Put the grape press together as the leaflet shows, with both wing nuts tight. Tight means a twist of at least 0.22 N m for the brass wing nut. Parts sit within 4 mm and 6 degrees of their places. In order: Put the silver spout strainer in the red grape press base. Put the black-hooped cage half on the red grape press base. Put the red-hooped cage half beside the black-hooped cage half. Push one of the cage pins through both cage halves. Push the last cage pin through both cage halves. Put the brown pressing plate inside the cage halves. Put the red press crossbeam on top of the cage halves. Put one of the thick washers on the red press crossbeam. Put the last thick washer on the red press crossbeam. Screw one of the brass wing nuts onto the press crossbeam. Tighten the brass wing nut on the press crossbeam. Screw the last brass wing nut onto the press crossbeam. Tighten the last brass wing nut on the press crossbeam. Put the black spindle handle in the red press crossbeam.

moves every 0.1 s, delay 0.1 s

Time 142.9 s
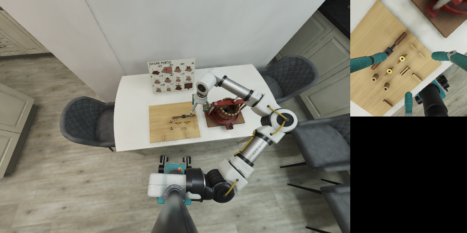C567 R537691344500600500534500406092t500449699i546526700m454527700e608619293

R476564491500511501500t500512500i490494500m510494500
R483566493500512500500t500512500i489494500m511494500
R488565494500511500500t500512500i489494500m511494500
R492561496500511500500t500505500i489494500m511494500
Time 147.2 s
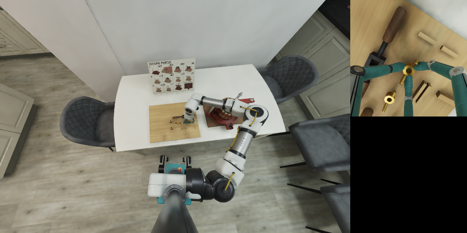C567 R525743340500600500510500401015t500486700i512508699m488507699e600638305

hold
hold
hold
hold
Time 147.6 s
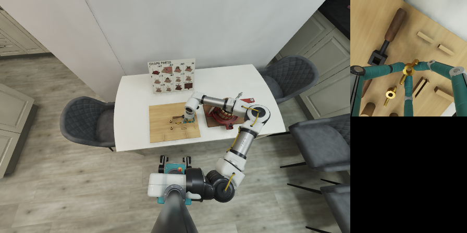C567 R525740340500600500510500401015t500486700i512508699m488507699e601637305

R499492500
R501484499
R504468499500496500500
R509455498500491500500e514480485
R519444498499486500500e520478479
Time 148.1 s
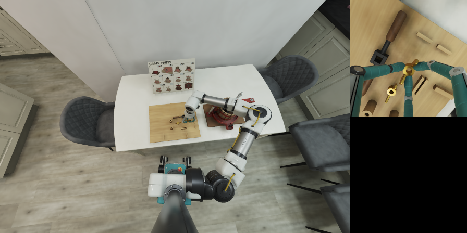C567 R525736340500600500511500401015t500486700i512508699m488507699e602635304

R528439498500482500500e527477471
R539441498500481500500
R548446497500480500500
R555453497499480500500
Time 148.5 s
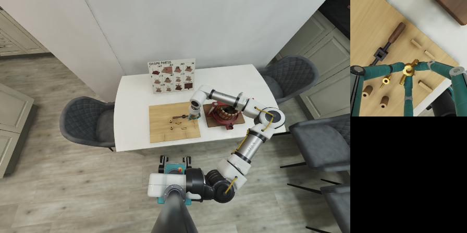C567 R533718339500600500528500404015t500486700i512508699m488506699e609628295

R560458497499479499500
R564464497499479499500
R567469496500479499500e534507455
R569474496500480500500e532508454
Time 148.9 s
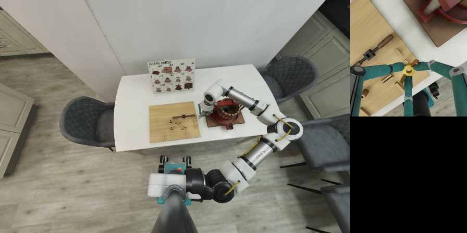C567 R549705338500600500546500411015t500486700i512508699m488506699e620627282

R570478496500480499500
R571480497500480499500
R571482497500479499500
R571483499500479499500
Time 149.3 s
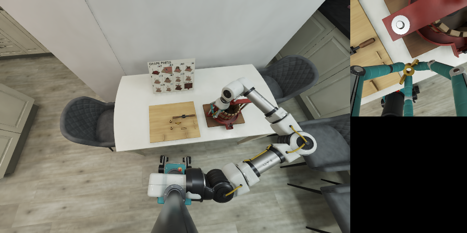C567 R574697338499600500567500425015t500486700i512508699m488506699e629630268

R572483500500479499500
R571483502500480499500e511507474
R571483504500480499500
R571483507500479499500
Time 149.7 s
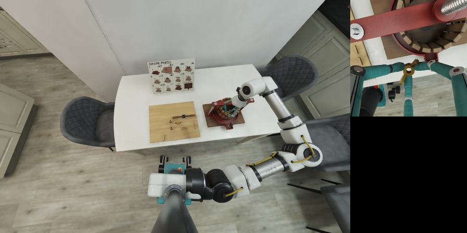C567 R594692337499600500580501440015t500486700i512508699m488506699e634634258

R570483512500479499500
R568483518500479499500
R565484525500479499500
R558485536500479499500
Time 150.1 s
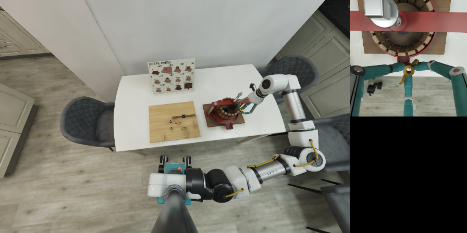C567 R619687341499600500593501462015t500486700i512508699m488506699e635635255

R551487545500480499500
R543491550500481499500e472485550
R535497549501484499500e469487554
R525503538501489498500e474496543
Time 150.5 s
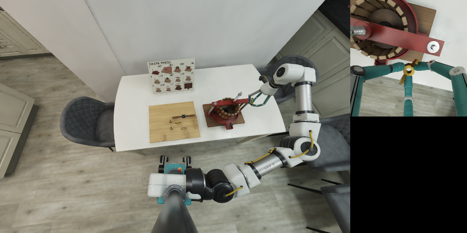C567 R637683353499600499599501483015t500486700i512508699m488506699e629631267

R515507525e482501530
R507507513
R502504505501499499500
hold
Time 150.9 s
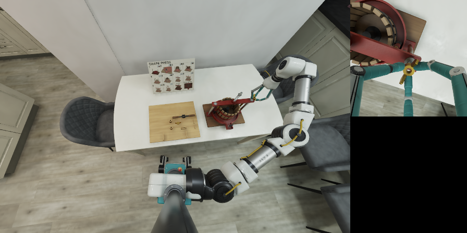C567 R644685363499600499600501493015t500486700i512508699m488506699e623629277

hold
hold
hold
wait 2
R498498498
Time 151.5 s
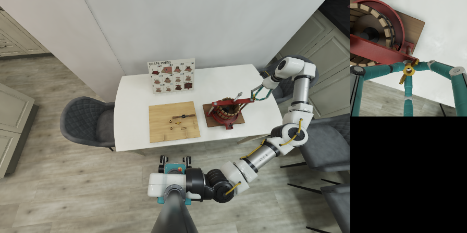C567 R645686364500600500600500493015t500486700i512508699m488506699e623629278

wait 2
R498500497
R498502497
R498504497
R498504498
R498504498
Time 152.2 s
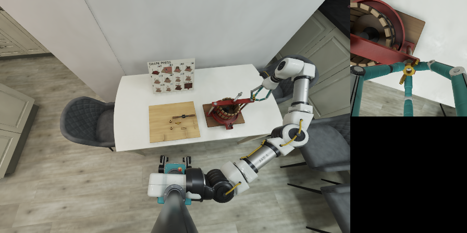C567 R645687364500600500600500493015t500486700i512508699m488506699e624630277

R498503498
R498502498
R498501499
R498501499t500501500i498498500m501500500
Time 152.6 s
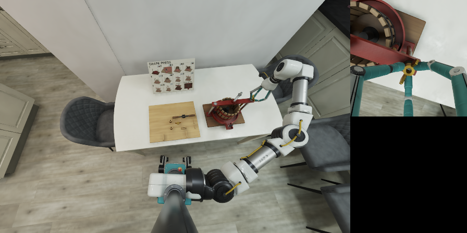C567 R645688363500600500600500493015t500486699i513508699m488506699e624630277

Ri497497500
Rt500502500i496495500
Rt500504500i494492499m503499500
Rt500505499i493490498m504498500
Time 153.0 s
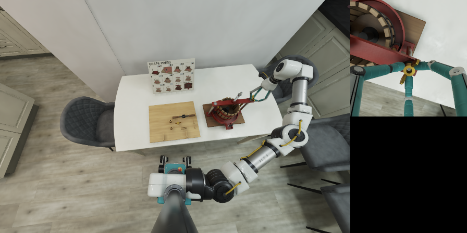C567 R645689364500600500600500493017t500486700i513509701m487508700e624631277

Rt500506498i492488496m505497499
R498499498500502500500
R498500498500514500500
R498499498500528500500
R498499498500546500500
R498499499500558500500t500502499i497500498m500498499
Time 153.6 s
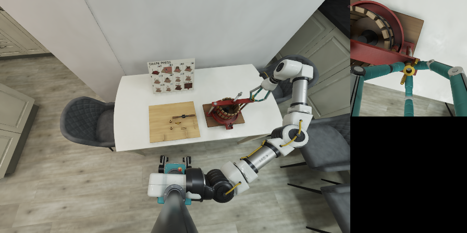C567 R645689364500600500598500482016t500485700i513507701m488508700e624631277

R498500499500566500500t500504499i494502497m500495498
R498499498500570500500t500505498i491505496m498491497
R498499498500571500500t500507498i489504496m499488497
R498498498500571500500t500508497i488502496m500486497e498500502
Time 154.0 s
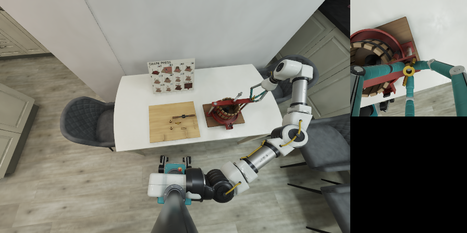C567 R645689364500600500566500425017t500486700i513507699m488509699e624631277

R498498497500571500500t500509497i488499498m502487498
R497498498500571500500
R497498498500571500500
R497498498500571500500
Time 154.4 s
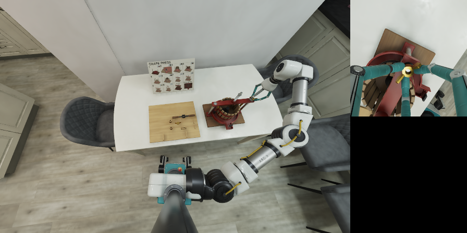C567 R645689364500600500504500400016t500486699i507512698m484502699e624631276

R496498498500571500500
R496498499500570500500e497498504
R497498499500565500500
R497498499500557500500
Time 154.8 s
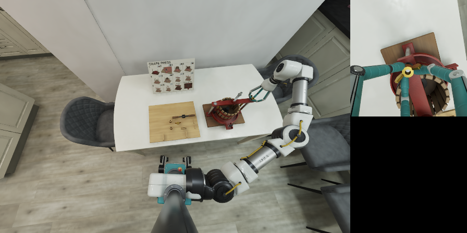C567 R645689363500600500426500433016t500486699i506512698m484501699e624630276

R497498500500539500500
R497498500500522500500
hold
hold
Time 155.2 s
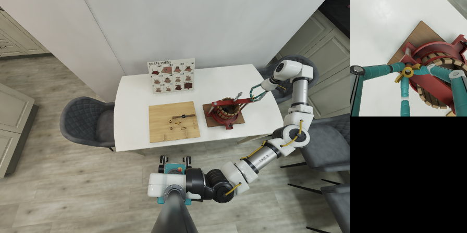C567 R645689363500600500403500477016t500486699i506512698m484501699e624629276

hold
hold
Rt500501500i504496501m504504500
Rt500501500i502499500m501502500
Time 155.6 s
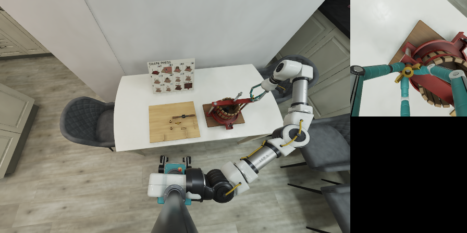C567 R645689363500600500402500480016t500486699i506512699m484501699e624629277

R498498499t500499500i500501500m499500500
Ri499501500m498499500
Rt500499500i500501500m497500500
Rt500498500i501501500m497501500
Rt500494500i506502500m496504500
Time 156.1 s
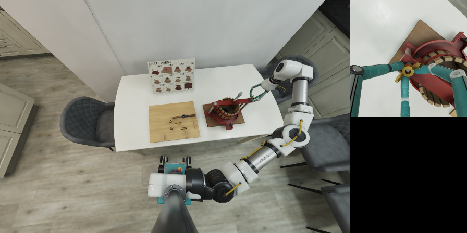C567 R645689363500600500402500480021t500484700i508513699m482502699e624629276

Rt500489499i513503500m493509500
Rt500486499i518504500m490512500
Rt500488500i516503500m492510500
Ri513501500m495506500
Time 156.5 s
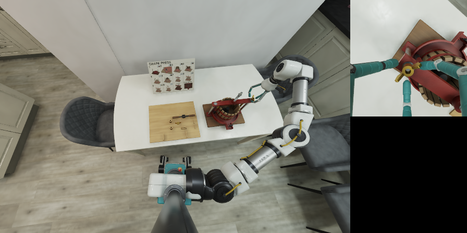C567 R645689363500600500402500480046t500470699i523517699m473513699e624629276

Ri505500500
Ri501500500
Rm500501500
hold
R497497498
R496496498
R495495498
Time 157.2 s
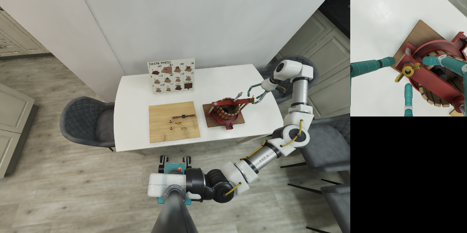C567 R645689363500600500402500480056t500466700i530517699m470517699e624629276

R495495498
R495495498
R495495498
R494495498
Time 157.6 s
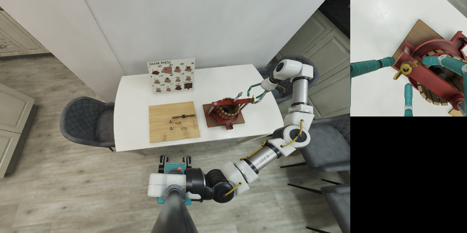C567 R643688363500600500402500480056t500466700i530517699m470517699e624629276

R494495496
R495496490
R495497484
R492498480
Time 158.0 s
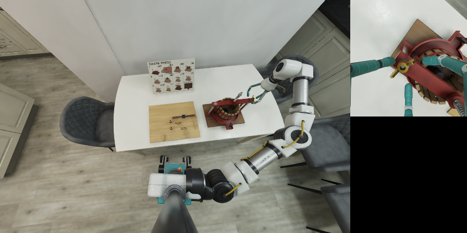C567 R642687362500600500402500480056t500466700i530517699m470517699e625629275

R488498480
R482499484
R478498490
R476499497
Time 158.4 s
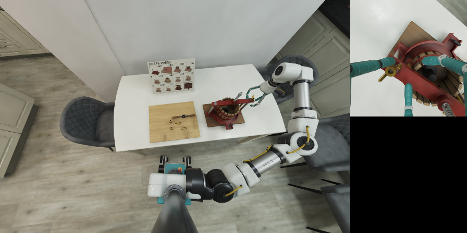C567 R638687357500600500402500480056t500466700i530517699m470517699e628629269

R477499504
R479499511
R483499516t500503499
R490499520t500504499
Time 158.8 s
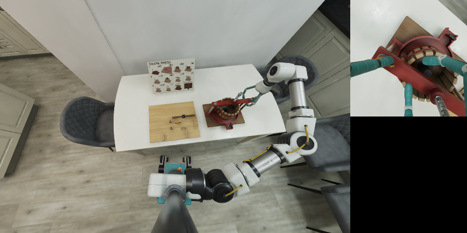C567 R632687358500600500402500480058t500463700i530517699m470517699e628629269

R497498522
R505498521
R511499518
R517499512t500499501
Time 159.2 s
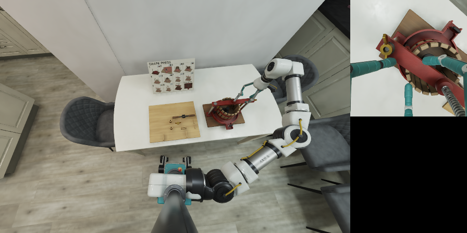C567 R632687365500600500402500480054t500469699i530517699m470517699e624628276

R521499505t500498501
R522499497t500497501
R521499491t500495501
R517499484t500495501
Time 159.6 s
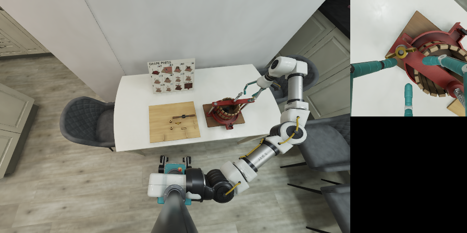C567 R638687367500600500402500480054t500470699i530517699m470517699e622629279

R512499479t500494501
R504499477
R498499476
R490499478e511500481
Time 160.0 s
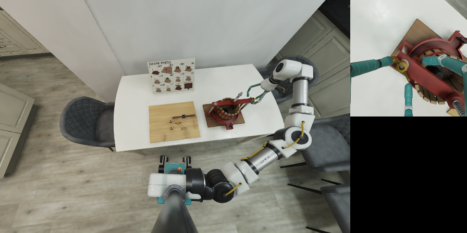C567 R642687361500600500402500480058t500463700i530517699m470517699e625629274

R484498482
R479499487t500502499
R476499494
R476499501t500504499
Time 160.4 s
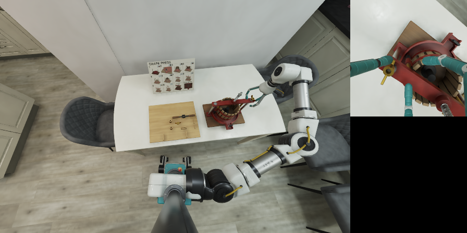C567 R637687356500600500402500480059t500461700i530517699m470517699e628629268

R477498509t500505499
R481498515
R487498519t500506499
R495498521
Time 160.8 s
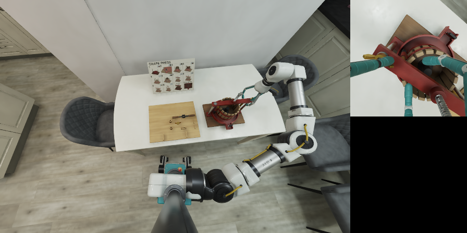C567 R631687359500600500402500480057t500464699i530517699m470517699e627629270

R502499521t500503500
R509499518t500502500
R516500514
R520499507t500498501
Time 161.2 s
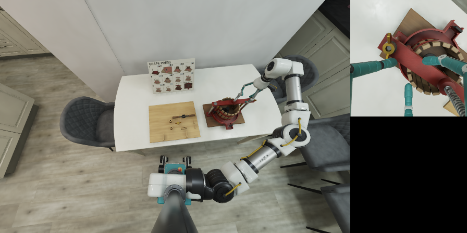C567 R632687365500600500402500480054t500470699i530517699m470517699e623628277

R521499502t500496501
R516499499t500495501
Rt500494501
R503499497t500494501
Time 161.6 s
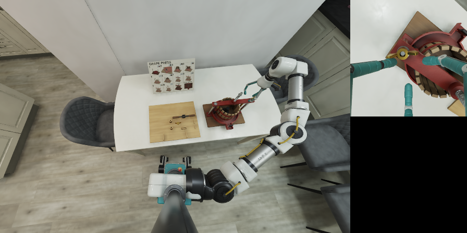C567 R639687367500600500402500480054t500469699i530517699m470517699e622628279

hold
Rt500496500
hold
hold
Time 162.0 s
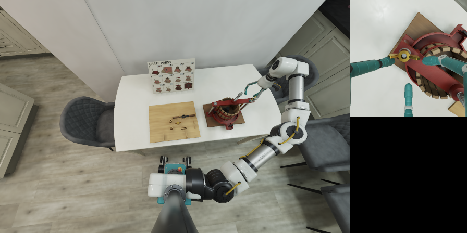C567 R639687367500600500402500480057t500465700i530517699m470517699e622629279

R504498493
R508498488t500499500
R509498482
R506499478t500500501
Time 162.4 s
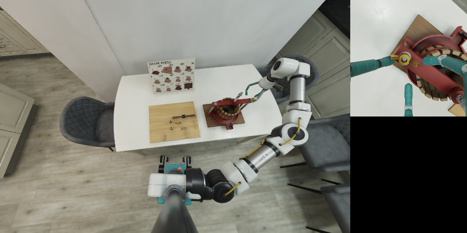C567 R641687365500600500402500480057t500464700i530517699m470517699e623629278

R500499477t500501500
R494498477
R487498480
R482498484
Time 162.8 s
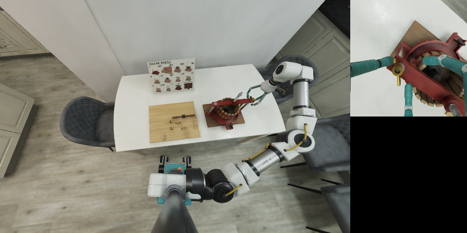C567 R641687358500600500402500480058t500464700i530517699m470517699e627629271

R478498491t500502500
R476498497
R477499505t500504499
R479499511
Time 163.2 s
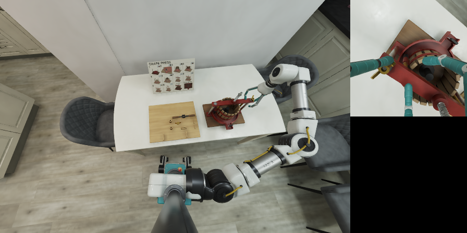C567 R635687356500600500402500480058t500463700i530517699m470517699e629630268

R484499516t500505499
R489498519
R496498520t500504500
R503498520t500502500
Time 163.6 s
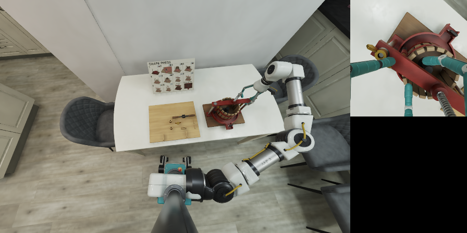C567 R631688361500600500402500480056t500466699i530517699m470517699e626629272

R510499518
R516499513t500498500
R519499506
R521499500t500496501
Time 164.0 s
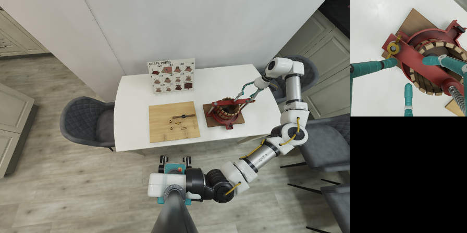C567 R634687367500600500402500480053t500470699i530517699m470517699e623629278

R520499494t500495501
R518499487t500494501
R514499482t500494501e508499487
R508499478e511499483
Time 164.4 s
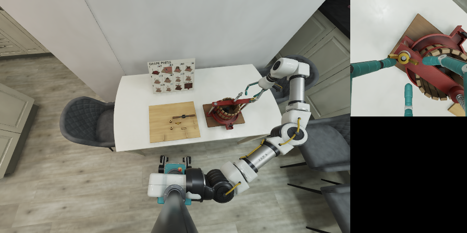C567 R641688365500600500402500480056t500467699i530517699m470517699e623629278

R501498477e512500480
R493498477e513505479
R487499480e511506482
R482498484t500501499e508504487
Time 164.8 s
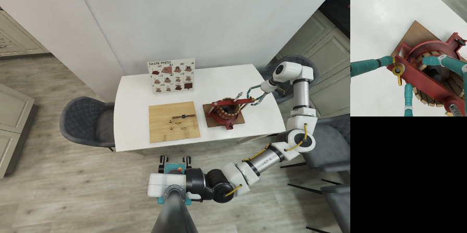C567 R641688359500600500402500480059t500462700i530517699m470517699e627629271

R478498490t500502499
R476498497t500504499
R477498504
R479498510t500506499
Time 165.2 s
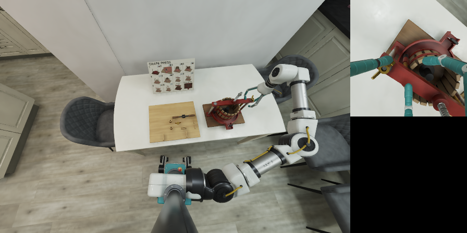C567 R636688356500600500402500480059t500461700i530517699m470517699e629630268

R484498516
R489499519t500506499
R496499521t500504500
R503499520
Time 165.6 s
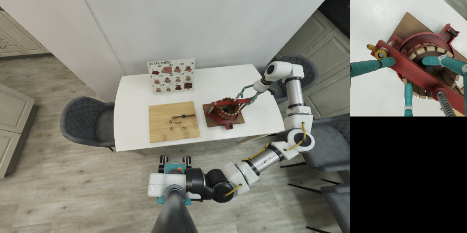C567 R631688361500600500402500480056t500466699i530517699m470517699e626629272

R510499518
R516499514t500499501
R520499508t500497501
R522499502t500496501
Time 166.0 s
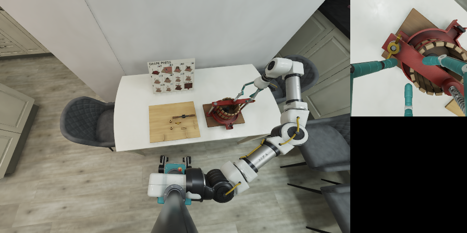C567 R634688367500600500402500480053t500471699i530517699m470517699e623629279

R521499496t500495501
R519499491t500493501
R515499487t500493501
R511499485t500492501
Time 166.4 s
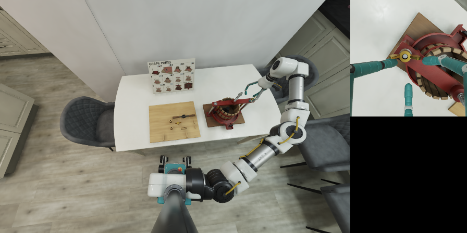C567 R641688367500600500402500480053t500470699i530517699m470517699e622629279

R508499485t500491501
R506499486
R505499487t500490500
R505499487t500490500
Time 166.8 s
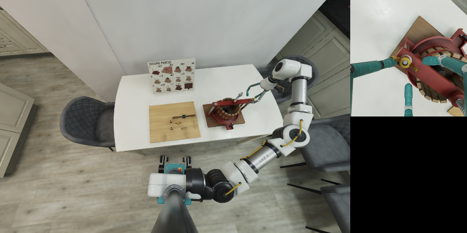C567 R643688364500600501402500478054t500469699i530517699m470517699e625629275

Rt500489501
hold
Rt500489501
hold
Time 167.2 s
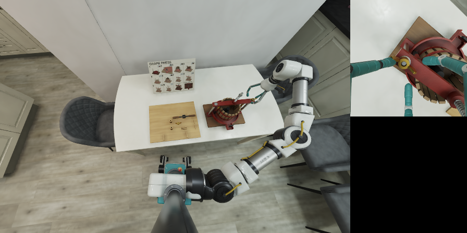C567 R643688363499600501403500477055t500467699i530517699m470517699e626629274

hold
Rt500489501
hold
hold
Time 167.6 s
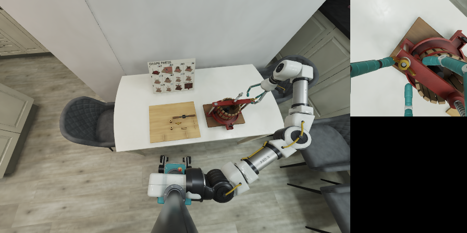C567 R643688362499600501403500477057t500465699i530517699m470517699e627630274

hold
Rt500493501
hold
R503500492t500495501
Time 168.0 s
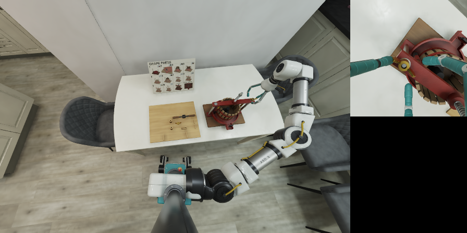C567 R643688362500600501403500478058t500463700i530517699m470517699e626630274

Rt500496501
hold
Rt500497500
Rt500497500
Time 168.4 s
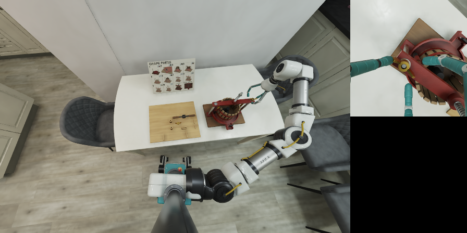C567 R643688362500600501402500478058t500463700i530517699m470517699e626630274

Rt500498500
R501499494
R499499499t500498500
R496499504t500499500
